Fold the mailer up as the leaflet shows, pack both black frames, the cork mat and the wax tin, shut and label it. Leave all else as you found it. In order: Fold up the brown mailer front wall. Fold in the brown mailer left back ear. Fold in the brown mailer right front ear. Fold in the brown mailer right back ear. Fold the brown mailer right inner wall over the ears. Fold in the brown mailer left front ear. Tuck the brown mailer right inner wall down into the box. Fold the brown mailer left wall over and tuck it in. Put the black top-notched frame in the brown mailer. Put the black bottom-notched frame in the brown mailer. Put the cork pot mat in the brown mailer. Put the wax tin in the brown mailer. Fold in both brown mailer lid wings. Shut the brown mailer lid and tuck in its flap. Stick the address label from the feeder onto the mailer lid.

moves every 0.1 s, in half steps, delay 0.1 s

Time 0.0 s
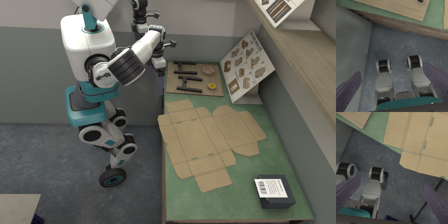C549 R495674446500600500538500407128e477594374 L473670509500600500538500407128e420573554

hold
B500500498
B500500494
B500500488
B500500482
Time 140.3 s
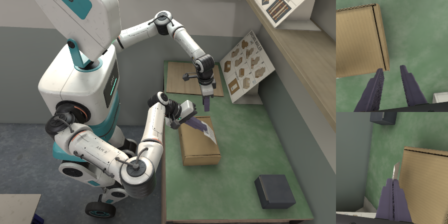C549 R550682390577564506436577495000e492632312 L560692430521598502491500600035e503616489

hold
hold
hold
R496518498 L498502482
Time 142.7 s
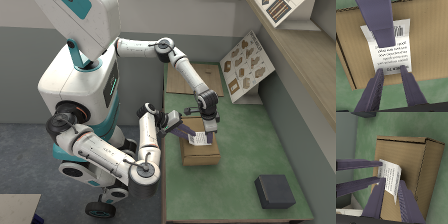C549 R539701390575566507435575495026e493643312 L562706392521598502492500600035e506629453

R430512493498500515474e500494500 Le499502503
R438516494499500517500
R456520497498500515500
R476532498499500514500
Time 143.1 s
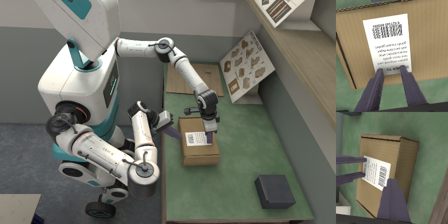C549 R525704389567574506427568494000e493643312 L562706392521598502492500600035e506629453

R493540500498500513500
R512536500
R520524502500500504500
R514512501501500502500
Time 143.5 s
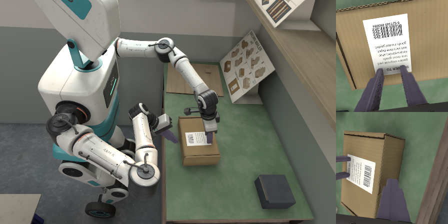C549 R525711389562578505422562493000e493646312 L562706392521598502492500600035e506629453

hold
hold
hold
L493508500499500503500
L484508500
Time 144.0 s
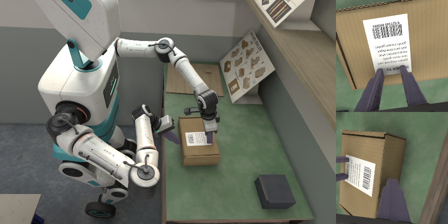C549 R526712389562579506422562494000e493646312 L562706392521598502492500600035e506629453

L471508499500500507500
L463508497499500510500
L460508496499500510500
L457508496499500510500
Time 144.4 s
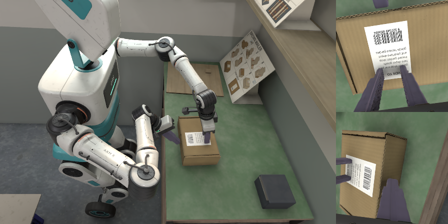C549 R526712389562579506422562494000e493646312 L557706392518598501492500600035e507628455

L457508496498500513500
L458508497498500513500
L458508497499500510500
L457508496499500510500
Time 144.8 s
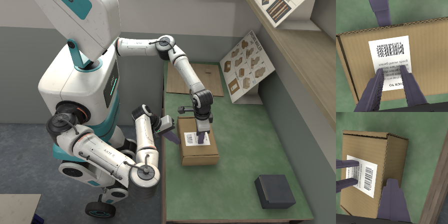C549 R526712389562579506422562494000e493646312 L549706391511599501492500600035e507627456

L455508495498500513500
L457508496500500512500
L460508496499500510500
R501500497 L463504497498500508500
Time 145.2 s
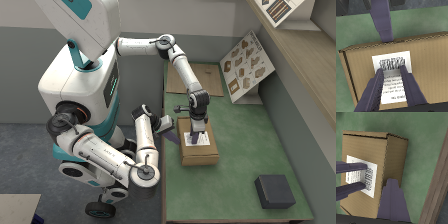C549 R526712389561579506422562494000e493646312 L541707390504600500492500600035e507627458

R498494485499500503500 L476486498
R495486473499500505512 L492464502
R494480466500500507500 L504446514
R498476462500500512524 L505440527
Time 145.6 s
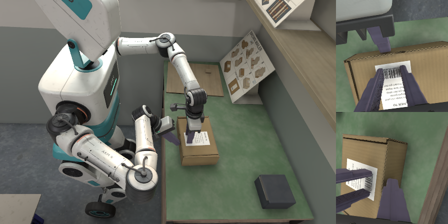C549 R525710385559580505420560494000e489644306 L538702391502600500492500600035e507624460

R506470452498500515500 L502442553
R511462442497500518531 L499448578e494460574
R513454429497500523500 L497452591
R514446419498500527505 L495454592
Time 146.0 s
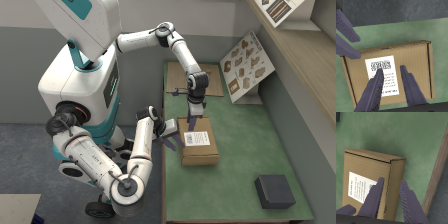C549 R526702374549587504413549493035e479637295 L538690404502600499492501600035e505616475

R514446416498500527500 L495454592
R513448422498500527500e465474477 L497458586
R511458437497500523500e478476487 L497466568
R508472455498500515500 L498476546
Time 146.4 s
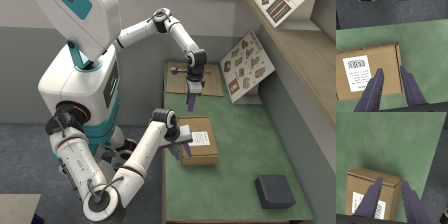C549 R530690356531595503405531492040e470631289 L537680423502600499492501600035e501611492

R504488476 L498490524
R500496493
L500500500
L500500500501500502500
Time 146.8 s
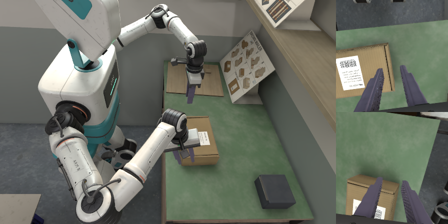C549 R530688352526597503404526492040e470631289 L536678428502600499492501600035e500611494

L500500500
hold
hold
hold
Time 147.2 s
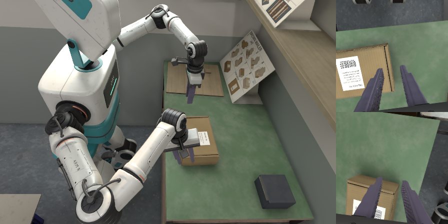C549 R530688352526596503404526492040e470631289 L536678428501600500492500600035e500611494

hold
hold
hold
hold
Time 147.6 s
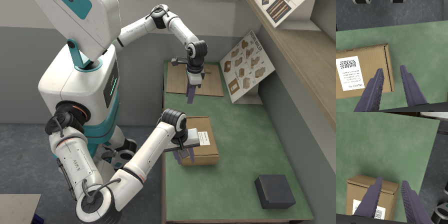C549 R530688352526596503404526492040e470631289 L536678428501600500492500600035e500611494

hold
hold
hold
hold
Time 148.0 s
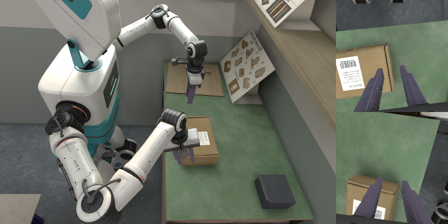C549 R530688352526596503404526492040e470631289 L536678428501600500492500600035e500611494

done
